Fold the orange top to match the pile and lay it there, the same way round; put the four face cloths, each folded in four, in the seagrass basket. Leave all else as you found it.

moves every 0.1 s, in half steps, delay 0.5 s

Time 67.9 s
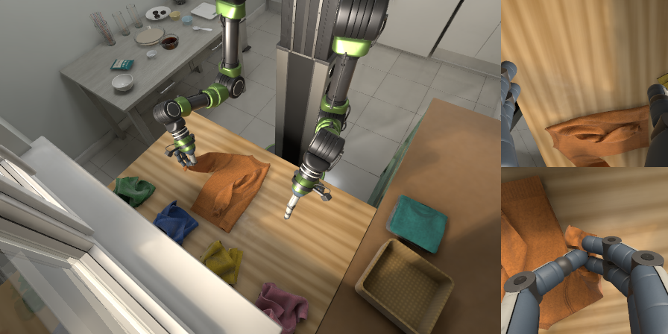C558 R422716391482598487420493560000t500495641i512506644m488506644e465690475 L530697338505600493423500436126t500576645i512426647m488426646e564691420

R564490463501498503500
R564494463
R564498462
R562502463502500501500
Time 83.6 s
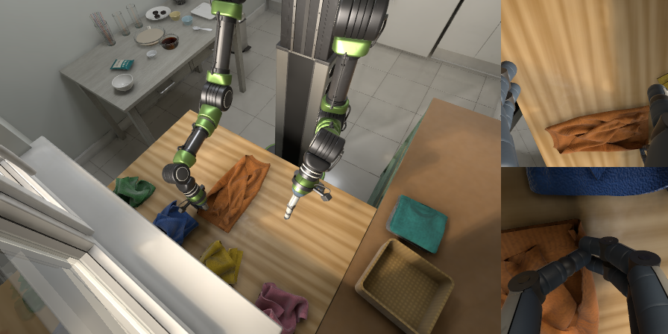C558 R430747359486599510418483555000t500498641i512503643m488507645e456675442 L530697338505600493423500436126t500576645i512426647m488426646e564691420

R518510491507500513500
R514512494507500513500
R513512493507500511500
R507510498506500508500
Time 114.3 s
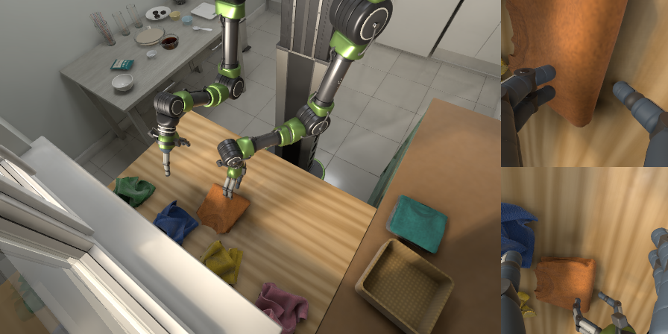C558 R413707393496600502535500594126t500425646i512574647m488574647e464689473 L464743373480590461541544580058t500538645i512463646m488463646e547689419

hold
hold
L502500501500502500500
hold
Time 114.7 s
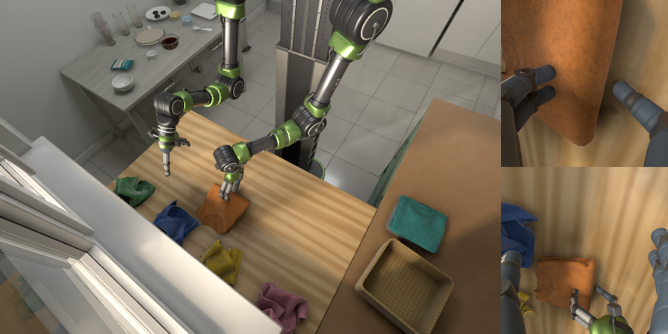C558 R413707393496600502535500594126t500425646i512574647m488574647e464689473 L462748372479592466548539578058t500538645i512463646m488463646e543688416

hold
hold
hold
hold
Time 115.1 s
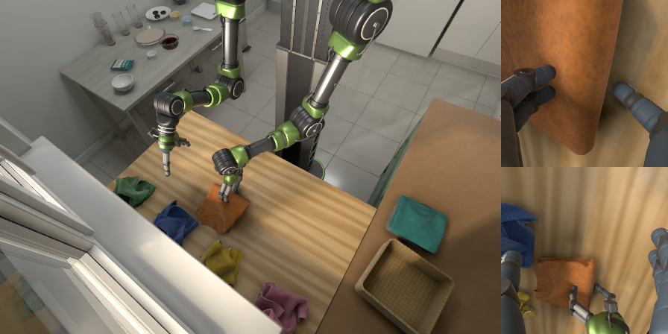C558 R413707393496600502535500594126t500425646i512574647m488574647e464689473 L461750372480593469549537579058t500538645i512463646m488463646e541687415

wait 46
L500500500498498499500t500498500i500502500m500502500
L501502498t500496500i500503500m500503500
L499504496496498501500t500497500
L499504496497500501500t500496500i500503500m500503500
Lt500489498i500509499m500509499
L499502496t500486497i500511498m500511498
L497502495497500501500t500480495i500516497m500516497
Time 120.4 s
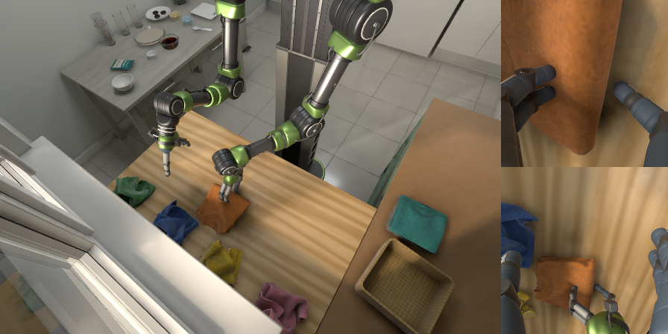C558 R413707393496600502535500594126t500425646i512574647m488574647e464689473 L461750372480593468549537579057t500538645i512464646m488463646e541687415

L497502495t500480494i500517496m500517496
L499502497497500501500t500484495i500515497m500515497
L501500498497500501500t500492498
L499500497t500498501i500506500m500504500
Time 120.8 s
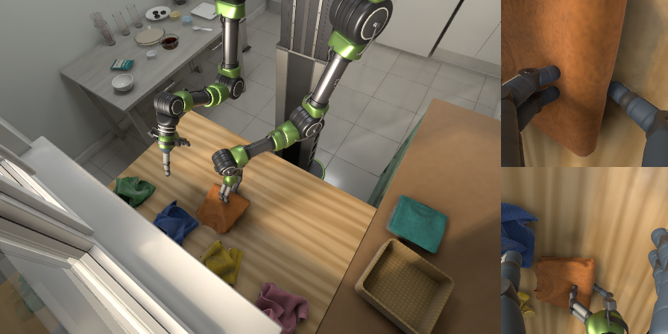C558 R413707393496600502535500594126t500425646i512574647m488574647e464689473 L461750371480592467549538578043t500530645i512470646m488469646e540687415

L499502496497500503500t500500502i500504500m500502501
Lt500501502i500503500
L499502496497500503500t500499500i500504499m500503500
L499502496t500496499i500505499m500504499
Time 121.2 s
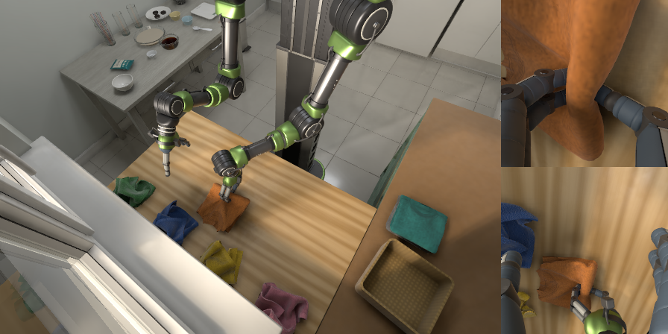C558 R413707393496600502535500594126t500425646i512574647m488574647e464689473 L460751370479592466549540578011t500512640i512483644m488484643e540687415

L499502496495500503500t500494498i500507498m500506498
L499502496492500504500t500488496i500511497m500510497
L499502497487500507500t500486494i500513495m500512496
L499502497484500510500t500486494i500514495m500513496
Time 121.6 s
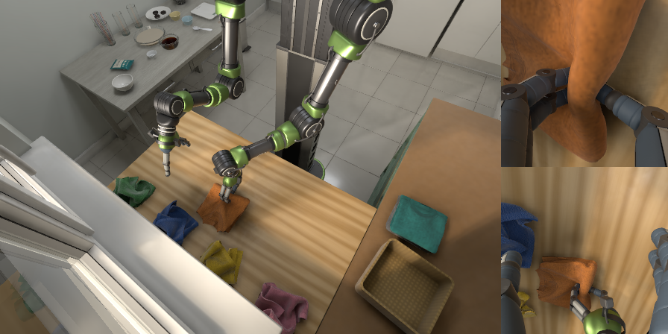C558 R413707393496600502535500594126t500425646i512574647m488574647e464689473 L460751369478591465548541577014t500514643i512484645m488484645e540687415

L501502498481500513500t500486494i500515494m500513495
L501502498479500514500
L501502498474500515500m500513495
L500502500471500518500
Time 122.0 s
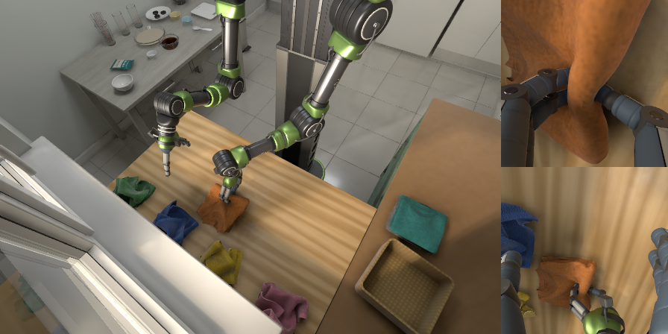C558 R413707393496600502535500594126t500425646i512574647m488574647e464689473 L459751368477590462548544576010t500512642i512485645m488486645e541687415

L500502500469500520500
Li500516494
L500500500487502508500
hold
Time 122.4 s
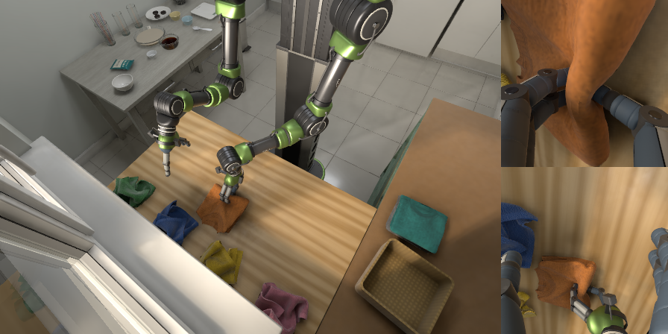C558 R413707393496600502535500594126t500425646i512574647m488574647e464689473 L459751368471583453544555571008t500511642i512485645m488486645e545688418

Lt500487494m500514494
hold
L502500501
hold
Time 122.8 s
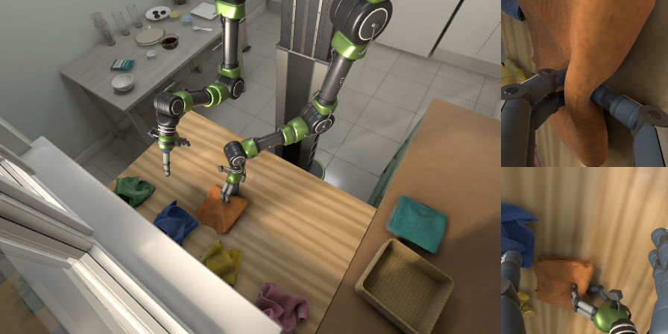C558 R413707393496600502535500594126t500425646i512574647m488574647e464689473 L459752367464573442539569562008t500510641i512484646m488485646e551690422

hold
hold
hold
hold
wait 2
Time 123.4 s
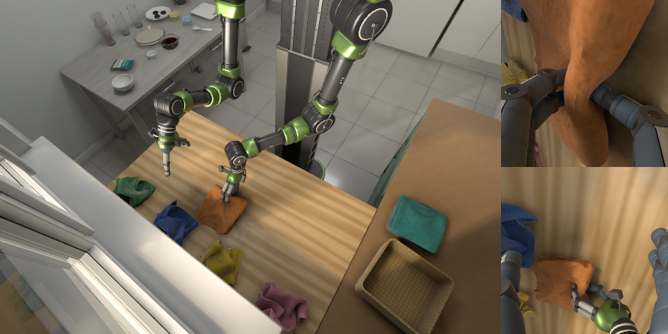C558 R413707393496600502535500594126t500425646i512574647m488574647e464689473 L459752367463572441538570560008t500510641i512484646m488485646e552690422

R501492503 L502494501
R501480503e500482500 L502482501e498482499
R502464501e500464500 L502464501e498464499
R502446501e500448500 L500446500e496448499
R502434501e497444495 L502434501e498444499
R501434503e497444495 L501434503e498444499
R501436503e499444497 L501436503e498446499
R502444501e500446500 L501444503e498444499
R502444501e500444500 L502442501e498444499
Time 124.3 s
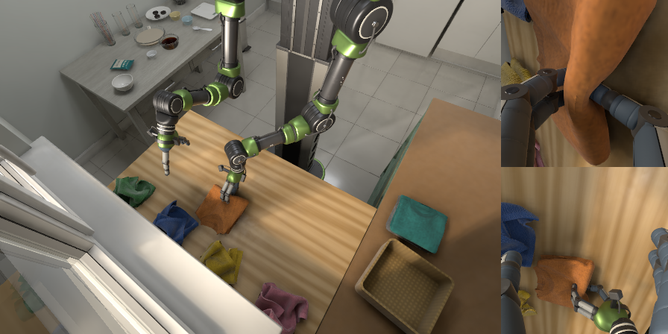C558 R413704393495600502535500594126t500425646i512574647m488574647e464687473 L459749367463572441539570560008t500510641i512484646m488485646e552688422

R502444501e500444500 L502444501e498444499
R502444501e500444500 L502444501e498444499
R503446503e500444500 L502446501e498444499
R504448501e501446503 L502448501e498444499
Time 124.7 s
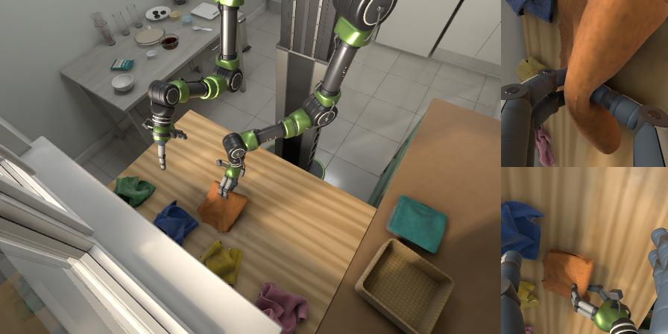C558 R413694393495600502535500594126t500425646i512574647m488574647e464678473 L459739367463572441539570560008t500510641i512484646m488485646e552679422

R501458503e503446505 L502456501e496444499
R502472501 L502472501
hold
hold
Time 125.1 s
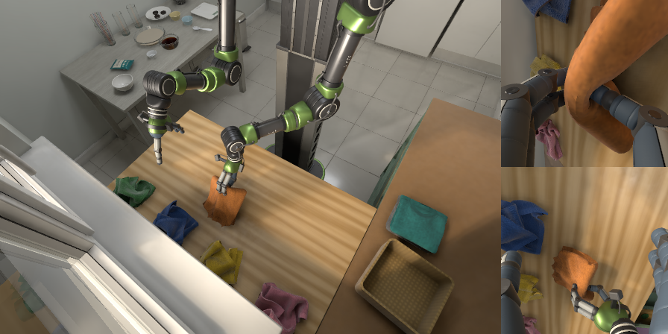C558 R413685393495600502535500594126t500425646i512574647m488574647e464668473 L458730367463572441539570560008t500510641i512484646m488485646e552670422

hold
hold
hold
hold
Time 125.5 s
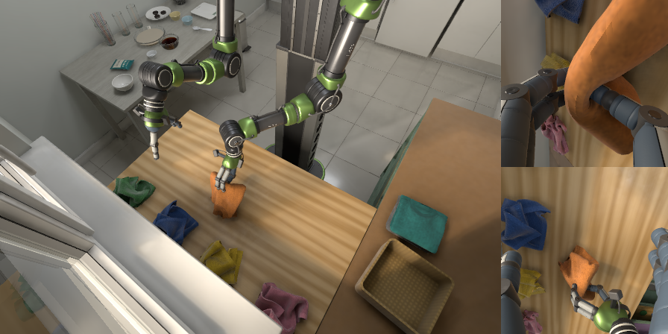C558 R413677393496600502535500594126t500425646i512574647m488574647e464660473 L458722367463572441538570560008t500510641i512484646m488485646e552661422

hold
hold
hold
R504498501 L504486499500496500500
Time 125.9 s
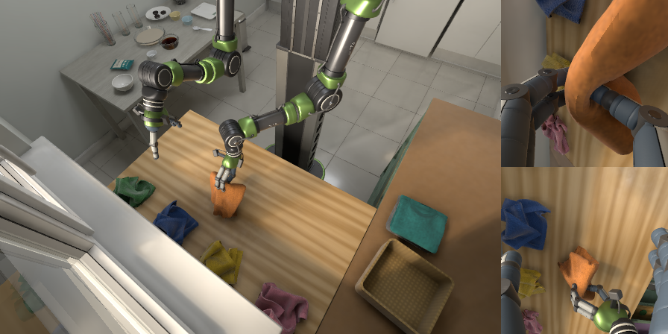C558 R413677393496600502535500594126t500425646i512574647m488574647e464659473 L458722367463572441538570560008t500510641i512484646m488485646e552660422

L507474498503494499500
R506498502500498500500 L509460497503490499500
R508500500 L512454495504490499500
R510500501499498497500 L515450492505488497500
R511500499499498497500 L518452491505486497500
R511500499499498497500 L521456488505484497500
R511500499499498497500 L523464486506482500500
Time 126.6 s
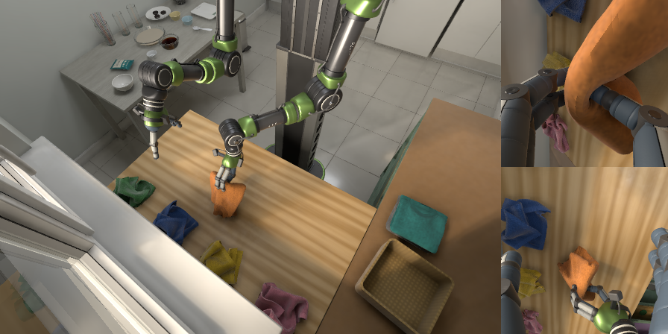C558 R413677393496600502535500594126t500425646i512574647m488574647e464659473 L459720367464572441538569561008t500510641i512484646m488485646e552660422

R513500500499498497500 L528472484506480502500
R515500500499498496500 L535478482505478504500
R515500500499496496500 L542482480505474504500
R515500500 L550484476506472506500
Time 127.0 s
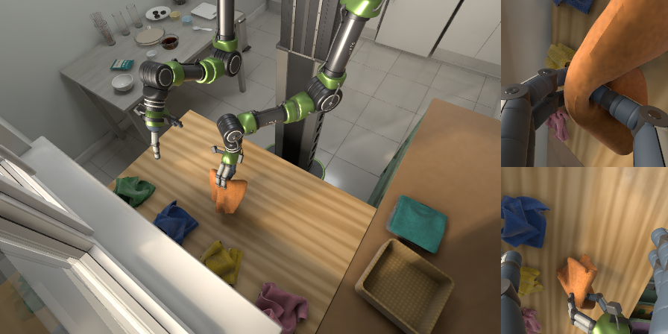C558 R414677393496600502534500594126t500425646i512574647m488574647e464659474 L461713365469574441534567566008t500510641i512484646m488485646e552660422

R515500500499496496500 L556484469506470506500
R517500499 L563484467508468507500
R517502499499496496500 L568484465508466507500
R517502499499496496500 L575486463508466507500
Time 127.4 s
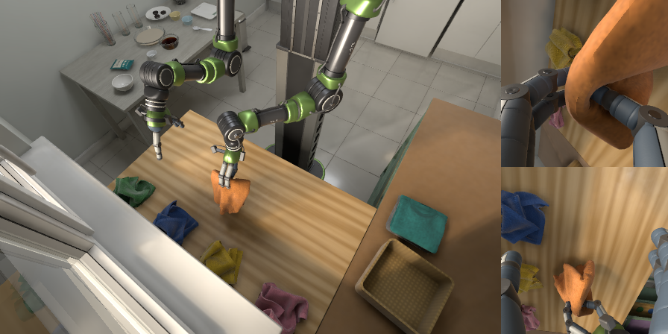C558 R416678392498600501532500595126t500425646i512574647m488574647e465660474 L465708363475576440527565571008t500510641i512484646m488485645e552660421

R517502499499496496500 L577488461506466506500
R517502499499496496500 L580488460506466506500
R517502499499496496500 L582490461507466504500
R517500499499496496500 L583490461507466504500
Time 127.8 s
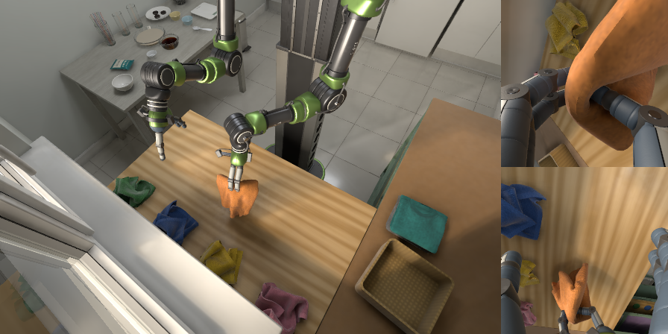C558 R418678392500600501530499595126t500425646i512574647m488574647e465660474 L474706358482578440512563577008t500510641i512485646m488486645e556661422

R517500499497496495500 L583490463508466507500
R517500499497498495500 L584492466508466507500
R516502501497498495500 L581492469508466507500
R516502501499496496500 L580492471506466506500
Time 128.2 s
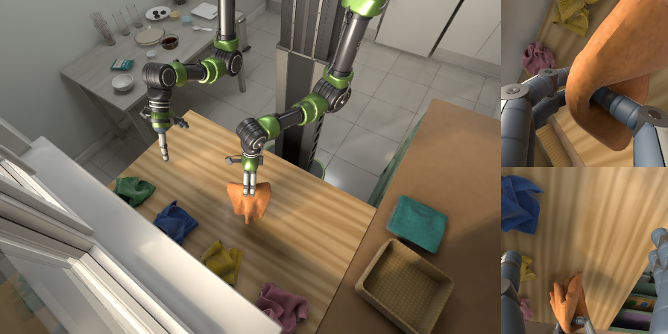C558 R421678392503600500528499596126t500425646i512574647m488574647e466660475 L486704351491580441495559581008t500510642i512485646m488486645e560661423

R516502501499496496500 L577494474506466506500
R517502499500496494500 L577494476505464506500
R517502499500496494500 L576494480503464503500
R517502499 L576494484503464503500
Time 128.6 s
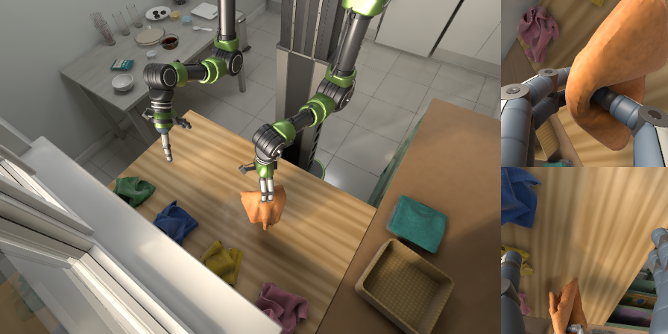C558 R423679391506600500526499596126t500425646i512574647m488574647e466660475 L500703345499583444477554581008t500510642i512485646m488486645e563662424

R517502499499496496500 L579494489503464503500
R516502501499496496500 L580494494503464505500
R516502501497496495500 L579494495501464504500
R516502501497496495500 L580494498501466504500
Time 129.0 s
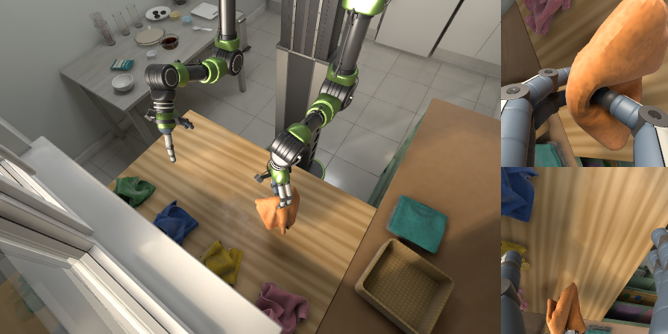C558 R426679391508600499524499597126t500425646i512574647m488574647e466660475 L513702340507585448460550577008t500510642i512485646m488486645e565662425

R517500499 L580494500501466504500
R517500499499496496500 L580496504503466505500
R517500499499496496500 L582496507503464505500
R515502500500496494500 L577496508503466503500
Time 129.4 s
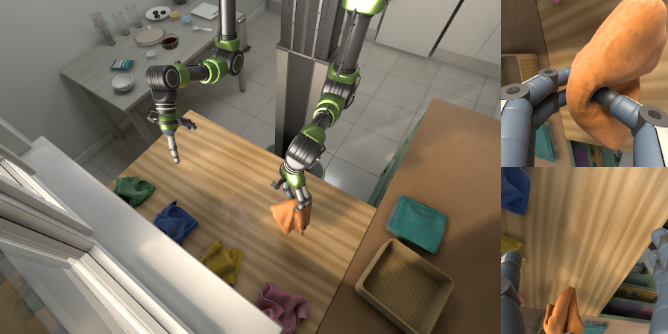C558 R429680390511599499522498598126t500425646i512574647m488574647e467660476 L526701337515587452444547568007t500510642i512485646m488486645e566662428

R510502501 L556496507501476503500
R506500502 L530496505500486500500
hold
L501498503
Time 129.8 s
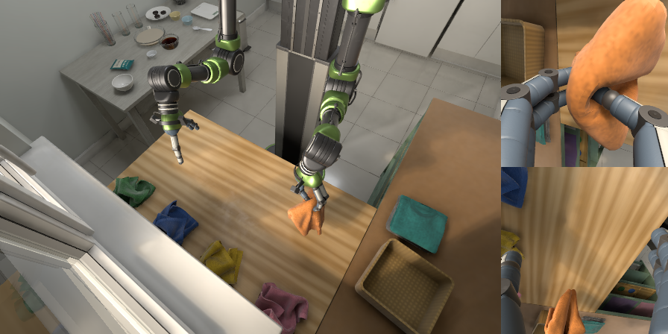C558 R431680390514599499520499598126t500425646i512574647m488574647e467660476 L540700337521588457430545556007t500510642i512485646m488486645e568662431

hold
hold
hold
hold
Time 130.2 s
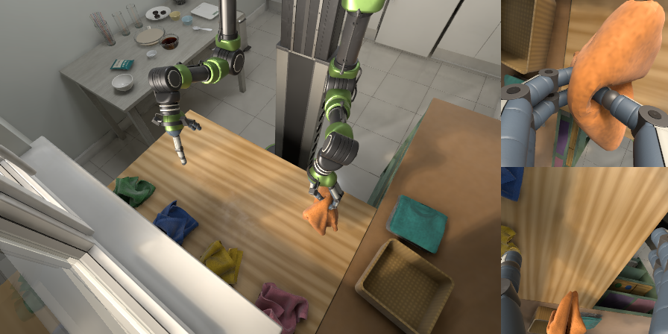C558 R433681390516599499518498598126t500425646i512574647m488574647e467660476 L550700338526589462421542545007t500510642i512485646m488486645e568662434

hold
hold
hold
R506500502 L527498506501488503500
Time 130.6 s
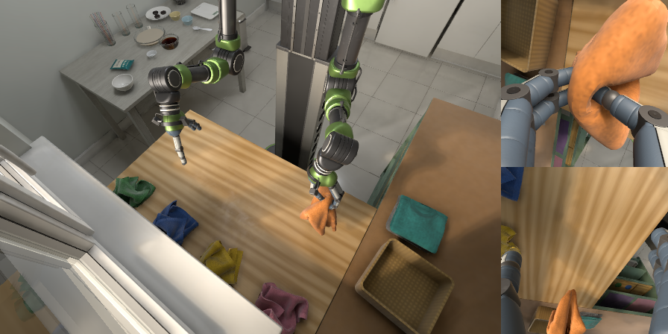C558 R433681390516599499518498598126t500425646i512574647m488574647e467660476 L550700338527588462421543544007t500510642i512485646m488486645e568662434

R512500502499498497500 L554496509501478504500
R516500501499496496500 L576496513503468505500
R518500502497496495500 L582496513503466505500
R516502501499496496500 L584496514503464505500
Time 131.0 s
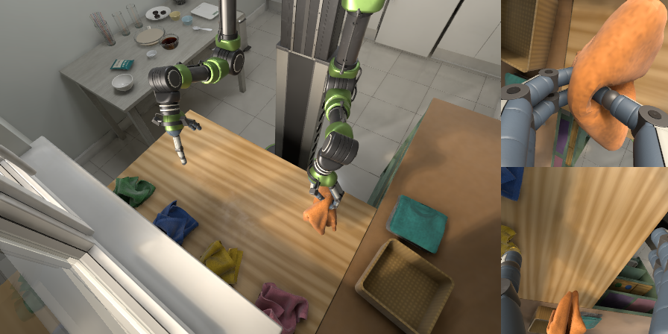C558 R433680390516599499518498598126t500425646i512574647m488574647e467660476 L550700338527588462421543544007t500510642i512485646m488486645e568662434

R516502501499496496500 L584496514503464503500
R515502498499496496500 L584496514501464503500
R515502498499496496500 L582496513501466503500
R517502499497496495500 L582496513501464504500
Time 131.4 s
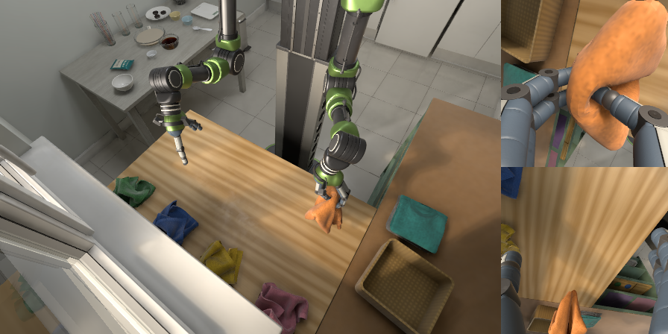C558 R435681390517598499518498598126t500425646i512574647m488574647e467660476 L557700339528589465417541537007t500510642i512485646m488486645e568661435

R516502501497496495500 L582496513503466505500
R516502501499498496500 L582498511503464505500
R516502501499498496500 L581498511503464503500
R516502501500496494500 L579498508503464503500
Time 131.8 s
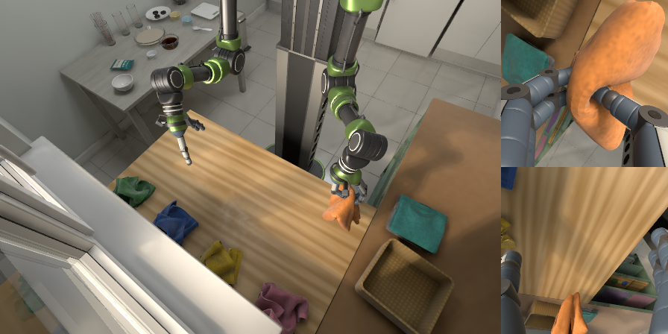C558 R437681389520598499515498599126t500425646i512574647m488574647e468660477 L571700341532591473410538520007t500510642i512485646m488486645e566661437

R515502500 L580498506503466505500
R515502500499496496500 L580498506502466507500
R515502498499496496500 L577500508502466507500
R517502499497496495500 L578498506502464507500
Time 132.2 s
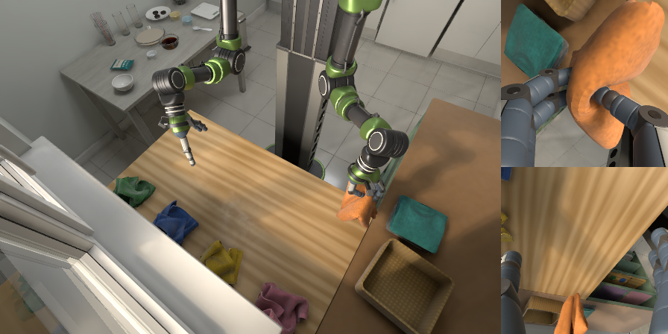C558 R440682389523597498513499599126t500425646i512574647m488574647e468660477 L585699343534592481406535502007t500510642i512485646m488486645e565661435

R516502501497496495500 L577500508502466507500
R516502501499496496500 L578498506504466508500m500513495
R516502501499496496500 L577500508504466508500
R516502501500496494500 L576500505502466507500
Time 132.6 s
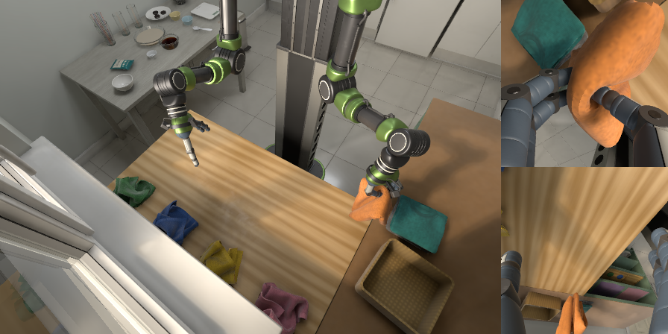C558 R443682388525597499511498599126t500425646i512574647m488574647e468660477 L598700344534593489407532484007t500510642i512486646m488487645e566662431

R515502500 L575502507502464507500t500486494
R515502500499498496500 L575500507502466507500
R515502500499498496500 L573500506502466507500m500513495
R515502500497496495500 L572500506502468507500i500516494
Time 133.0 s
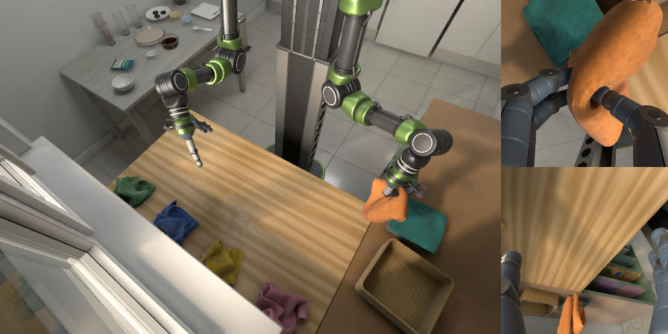C558 R445683388528596498509499600126t500425646i512574647m488574647e469661478 L611700344531595497410529466007t500510642i512486646m488487645e568662425

R514502502497496495500 L567502506502470507500
R512502502499496496500 L563500505502472507500
R510502501499498496500 L558502508503472505500m500514494
R510500501499498496500 L553500506503474505500t500485493
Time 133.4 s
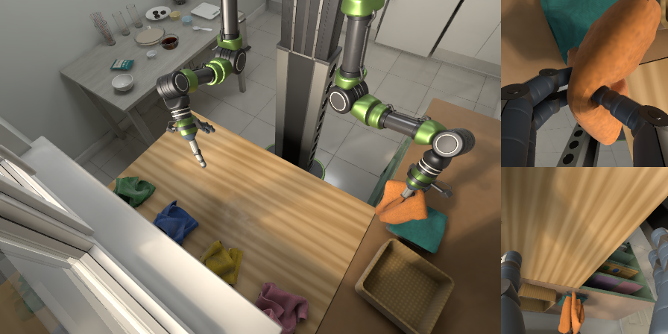C558 R448683388531595499507499600126t500425646i512574647m488574647e469661478 L624700345527596505417525450007t500510642i512486646m488487645e573661419

R510500501 L548500507503476505500
R510500503499498497500 L544500506501478504500
R508500502499498497500 L542500507501480504500
R508500502499498497500 L538500506501482503500
